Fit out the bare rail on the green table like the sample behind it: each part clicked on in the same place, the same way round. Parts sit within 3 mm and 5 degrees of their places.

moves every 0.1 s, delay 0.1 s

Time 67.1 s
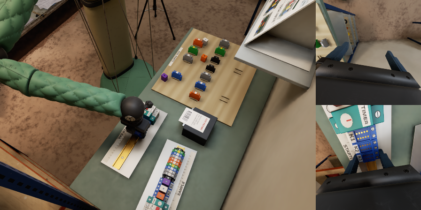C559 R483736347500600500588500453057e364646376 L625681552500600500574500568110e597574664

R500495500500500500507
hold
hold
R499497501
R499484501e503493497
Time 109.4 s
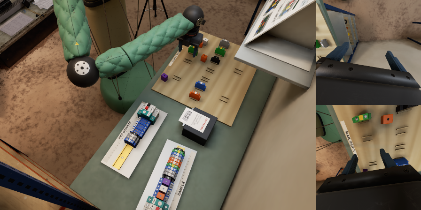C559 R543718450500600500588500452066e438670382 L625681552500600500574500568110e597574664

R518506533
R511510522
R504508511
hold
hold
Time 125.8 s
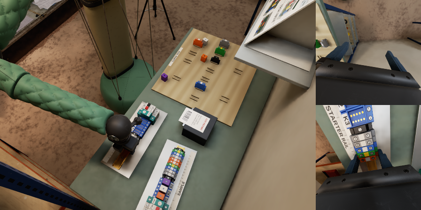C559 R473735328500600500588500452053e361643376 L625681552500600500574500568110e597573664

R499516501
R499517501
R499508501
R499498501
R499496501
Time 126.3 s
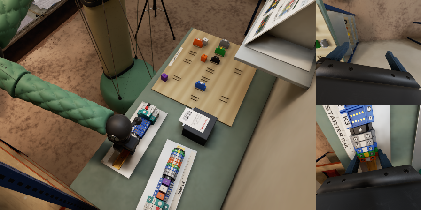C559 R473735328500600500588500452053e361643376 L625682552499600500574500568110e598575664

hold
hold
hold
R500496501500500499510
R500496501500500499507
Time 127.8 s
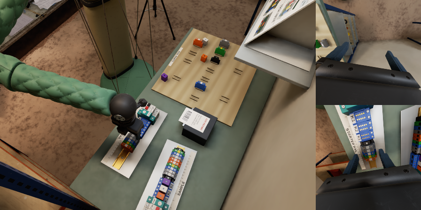C559 R480718341501600500588499452060e359638375 L625681552500600500574500568110e597573664

R527499547500500500503
R526499547
R526499547
R526499547
R526499546
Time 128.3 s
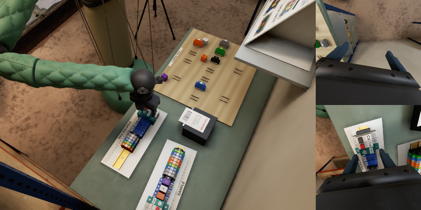C559 R496718368501600499588499452063e370644373 L625681552500600500574500568110e597574664

R527499548e532512495
R526499546
R526499547
R526499548
R526498546
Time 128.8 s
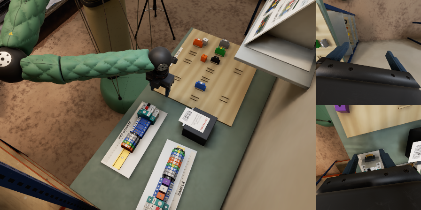C559 R509718392501600499588499452063e383649372 L625681552499600500574500568110e597574664

R525498546
R525499546
R525499546500500500503
R526499547
R526499546
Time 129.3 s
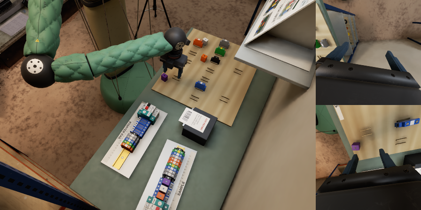C559 R525718419501600499588499452065e407660373 L625681552500600500574500568110e597574664

R527499547
R526498546
R525498547
R525498546
R525499546
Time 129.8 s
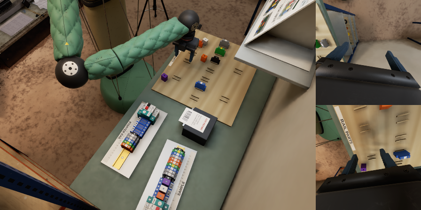C559 R538718442500600499588499452066e427666378 L625681552499600500574500568110e597574664

R526499547
R526498548
R526498545
R525499544
R523500543501500500503
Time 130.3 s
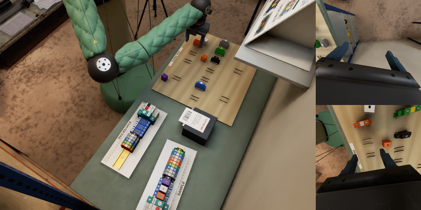C559 R554718469500600499588499452066e456673390 L625681552499600500574500568110e597574664

R518505534
R512510523
R505508511
hold
hold
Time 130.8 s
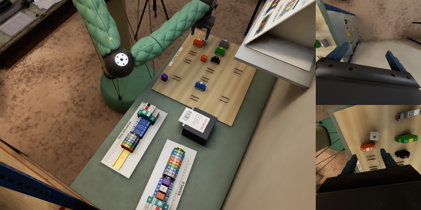C559 R560721480500600500588500452069e465677397 L625681552499600500574500568110e597574664

hold
hold
hold
R499508501
R499518500
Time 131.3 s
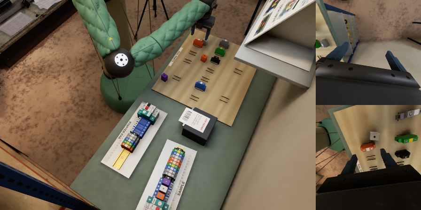C559 R560723480500600500588500452069e465677397 L625681552499600500574500568110e597574664

R498524500
R499523500
R499519500
R499514500
R499508500
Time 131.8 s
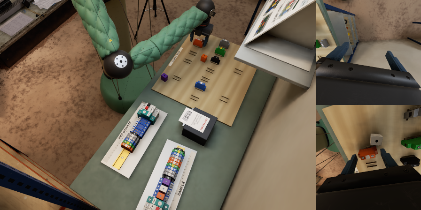C559 R560734480500600500588500452069e463681399 L625681552500600500574500568110e597574664

R498501500499500500500
hold
R499498500500500500476
R499499500
hold
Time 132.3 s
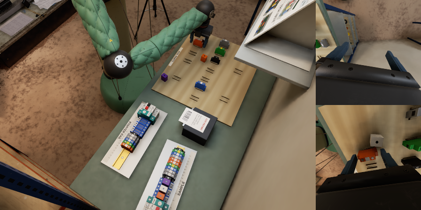C559 R560735480500600499588500452069e463681399 L625681552500600500574500568110e597574664

hold
hold
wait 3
R498488500
R497478498
R489477484
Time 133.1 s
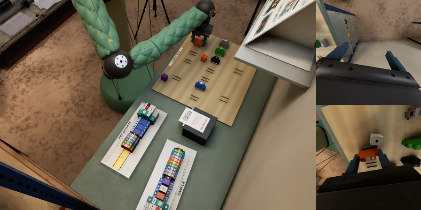C559 R560732480500600500588500452053e463681399 L625681552499600500574500568110e597574664

R480481467
R473486456
R470489452e460488476
R470490452e458489478
R471490453
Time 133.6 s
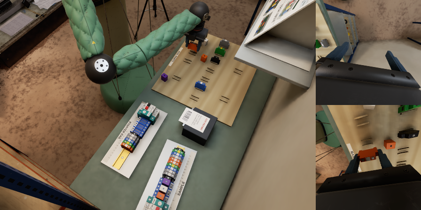C559 R549724460500600500588500452053e449674388 L625681552500600500574500568110e597574664

R471491453
R471491452
R471492452
R470492451
R470492452
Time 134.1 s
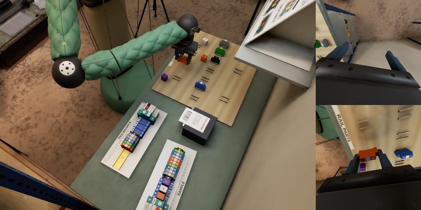C559 R534720434500600500588500452053e424665377 L625681552499600500574500568110e597573664

R471492453
R471492453
R471491453
R471491452
R471492452
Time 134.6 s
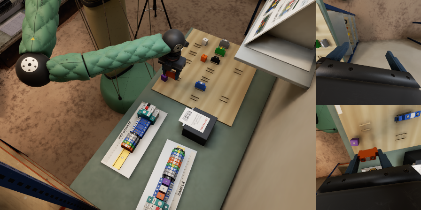C559 R517716405500600500588500452053e396653371 L625681552500600500574500568110e597573664

R471492452
R471491453
R470491451
R470492451
R470492452499499500500
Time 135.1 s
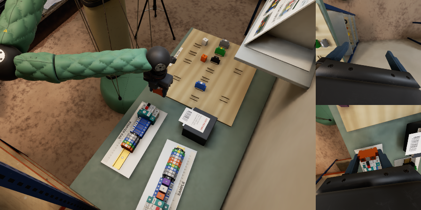C559 R504712382500600500588500452053e380646371 L625681552500600500574500568110e597573664

R470492452
R470491451e479485502
R470492451e481485502
R470493451
R470495452
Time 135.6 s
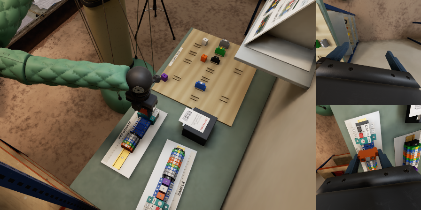C559 R487708353500600499588500453053e363636373 L625681552500600500574500568110e597574664

R471498453
R471502453
R473510456500500500500
R475518459
R483524473
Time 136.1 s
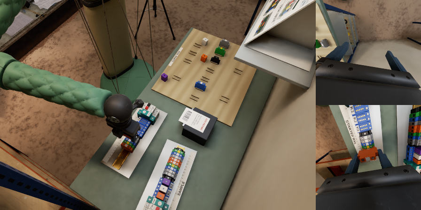C559 R473712329500600500588500453053e357635375 L625681552500600500574500568110e597574664

R490525486
R497515496
hold
R500498501
R499498501
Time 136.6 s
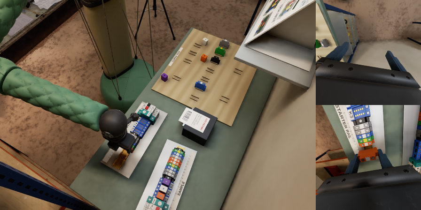C559 R471720325500600499588500452053e358637375 L625681552500600500574500568110e597573664

R499501501
R499513502
R499525503
R500529503
R500525503e511509498
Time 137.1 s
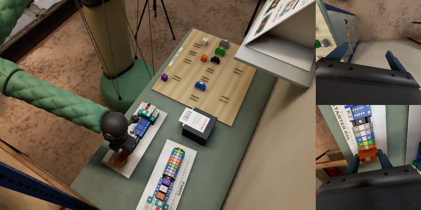C559 R471729325500600499588500452053e359640376 L625681552500600500574500568110e597574664

R500518502
R499511501500501499500
R499512501
R499514501
R499515501
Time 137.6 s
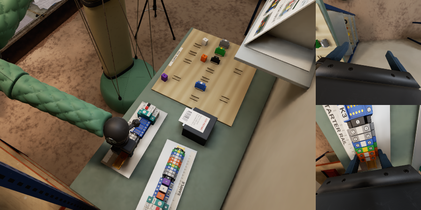C559 R471735326500600499588499452053e360642376 L625681552500600500574500568110e597573664

R499516501
R499507501
R499498501
R499496501
hold
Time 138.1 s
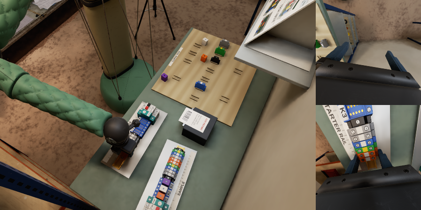C559 R471735326500600500588500452053e360642376 L625681551499600500574500568110e598575664

R499495501500500500500
hold
hold
R500495501500500500510
R500495501500500500507
hold
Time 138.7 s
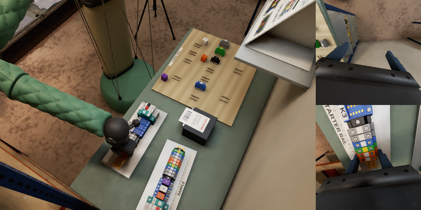C559 R471735326500600500588500452053e360642376 L625681552500600500574500568110e597573664

hold
R499497502
R500485502
R503470505
R510461513
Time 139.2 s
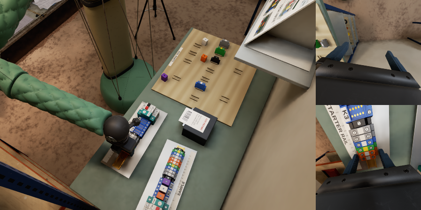C559 R471731326500600500588500452060e360641376 L625681552500600500574500568110e597574664

R517462523
R525472533
R531483539
R534492541e525508493
R533497540501500500503e527508493
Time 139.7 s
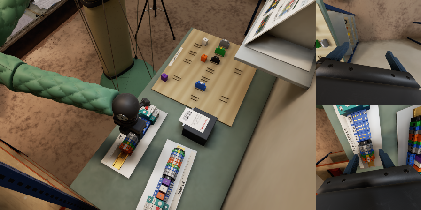C559 R484715342500600499588499452060e364639373 L625681552500600500574500568110e597574664

R534499542e529510493
R532499541
R532498542
R533498543
R533499542
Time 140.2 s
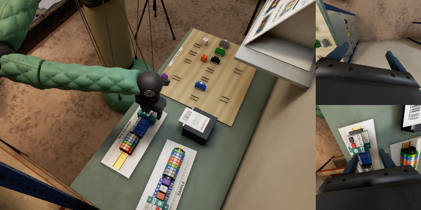C559 R501715362500600500588500452063e375643371 L625681552500600500574500568110e597573664

R533499541
R534499543
R534499543
R533499542
R533499542e545511501
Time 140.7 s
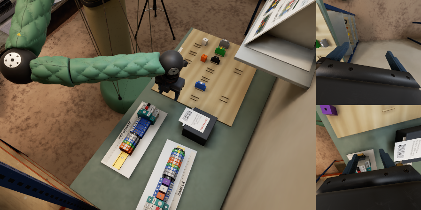C559 R519715384500600500588500452063e393650370 L626681552500600500574500568110e597574664

R532498541
R533498542
R533499542
R533499542500500500503
R532499540
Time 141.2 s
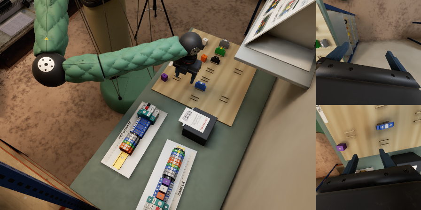C559 R538715407500600500588500452063e416656372 L625681552499600500574500568110e597573664

R533498541
R533498542500500499500
R533498542
R533498542
R533498542
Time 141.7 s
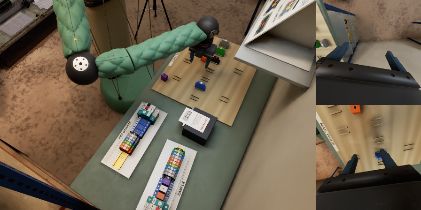C559 R556715430500600500588500452066e440661378 L625681552499600500574500568110e597573664

R532499541
R533498541
R533498541
R532498541
R533498542
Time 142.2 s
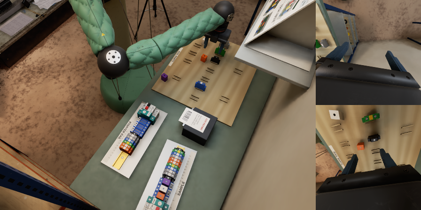C559 R576715455500600500588500452066e469664392 L625681552499600500574500568110e597573664

R533499541500500499503
R531502539
R528506536e537508533
R521512528
R513516518
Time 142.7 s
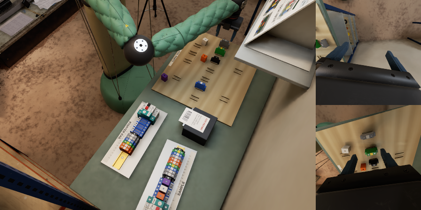C559 R592716474500600500588500452069e486666405 L625681552499600500574500568110e597573664

R505511508
hold
R498499500500500500500
hold
R499500501
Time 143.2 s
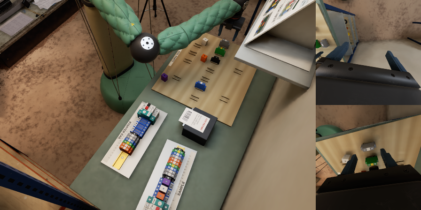C559 R596721479500600500588499452069e490668409 L625681552500600500574500568110e597574664

R499508500
R499517500
R499523499
R499523499
R499519499
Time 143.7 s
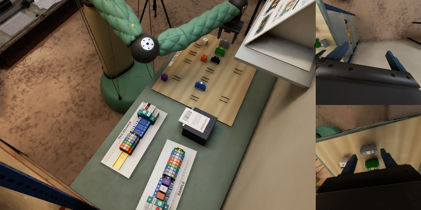C559 R596729479500600500588500452069e489672411 L625681552499600500574500568110e597574664

R499515500
R498507500500500500500
R498501500
R499498500500500500476
hold
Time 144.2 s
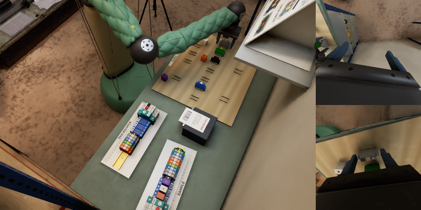C559 R596735479500600500588500452069e489673412 L625681552500600500574500568110e597573664

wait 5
R498498500500500500490
hold
hold
hold
hold
R498487500
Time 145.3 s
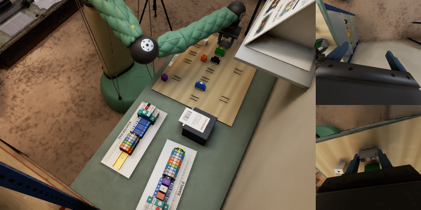C559 R596735479500600500588500452053e489673412 L625681552500600500574500568110e597574664

R497476499
R492467492e500490493
R485463484e492489486
R475466472
R468475463
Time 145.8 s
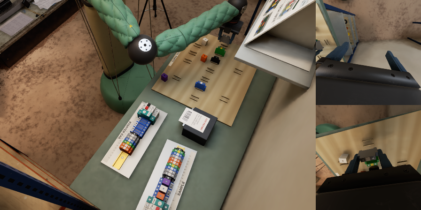C559 R593723475500600500588500452053e486669407 L625681552499600500574500568110e597573664

R464485460
R464489459
R464494458
R464496457e460497477
R464497458e460498480
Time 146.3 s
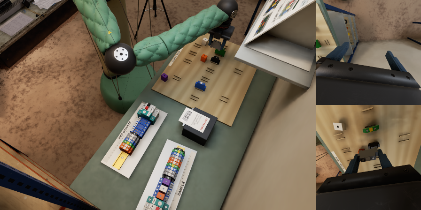C559 R574714451500600500588500452053e461663387 L625681552500600500574500568110e597573664

R463498458
R463498457
R463499458
R462498456
R463498457
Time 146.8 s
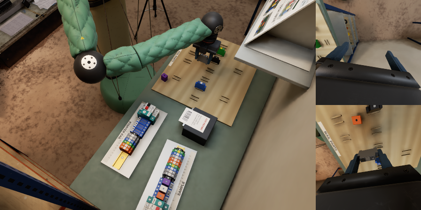C559 R557714430500600500588500452053e441660378 L625681552500600500574500568110e597573664

R463498457
R463498458
R463498458
R464498458
R463499458
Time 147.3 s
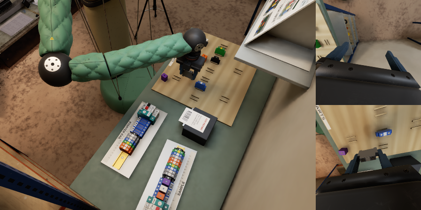C559 R536714404500600500588500452053e411653371 L625681552500600500574500568110e597573664

R463499458
R463498456
R464498458
R462498457
R462498457
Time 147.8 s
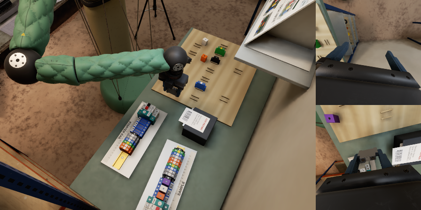C559 R517714382500600500588500452053e389647370 L625681552500600500574500568110e597573664

R463498457
R463499457
R463499458
R463498457
R464498458
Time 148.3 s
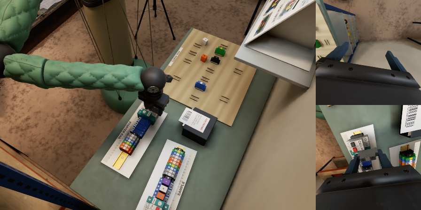C559 R499713360500600500588500452053e374642371 L625681552500600500574500568110e597573664

R463499457
R462500457
R463502458
R465504460e490493502
R467507462
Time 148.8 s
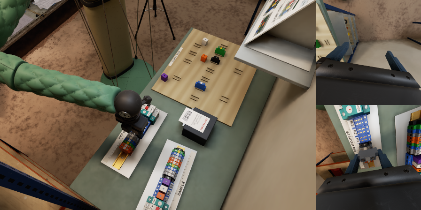C559 R480714337500600500588500452053e361637374 L625681552500600500574500568110e597573664

R473511469
R482514480
R490509490
hold
hold
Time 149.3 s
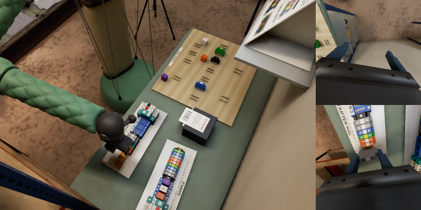C559 R469720323500600500588500452053e357636376 L625681552500600500574500568110e597574664

R500498501
hold
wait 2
R500499501
hold
hold
